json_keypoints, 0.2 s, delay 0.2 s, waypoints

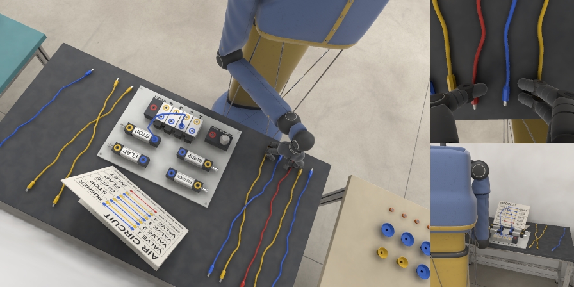R 489 32 11, -1 0 -100, -41 -91 0, 58, tips 0 -40 164, 15 38 166, -15 43 167. Base. Camera 882 -366 1251, -33 7 -94, -8 99 10
{"arm": {"points": [490.4, 31.1, 131.0, 505.3, 67.3, 11.0, 473.1, -4.0, 11.0], "thumb": [0.0, -40.2, 164.3], "index": [15.2, 38.3, 165.9], "middle": [-15.2, 42.7, 167.4]}, "base": [0.0, 0.0, 0.000]}

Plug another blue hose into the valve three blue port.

{"arm": {"points": [489.8, 32.3, 137.0, 502.8, 64.0, 17.3, 475.3, 3.3, 16.8], "thumb": [0.0, -35.2, 158.4], "index": [15.2, 32.7, 159.8], "middle": [-15.2, 34.0, 160.1]}, "base": [0.0, -0.3, 0.001]}
